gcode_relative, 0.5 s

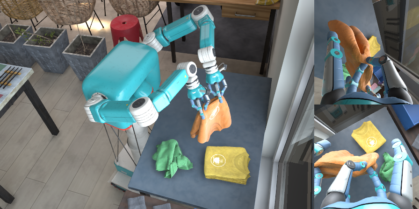R 483 -28 299, 44 -16 -89, -83 -46 -33, 0, tips 0 -7 121, 75 0 122, 0 6 118, -76 0 122. L 519 90 298, 41 -21 -89, 82 50 26, 0, tips 0 7 120, 83 0 119, 0 -5 119, -75 0 122. Base. Camera 844 -873 1369, -40 54 -74, 87 48 -12

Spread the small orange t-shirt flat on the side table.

T1 G91 G1 X-53.3 Y21.2 Z-4.7 A3.2 B7.4 C-12.0 S0.0
T2 G91 G1 X-28.1 Y10.0 Z-4.3 A4.3 B6.3 C-11.9 S0.0
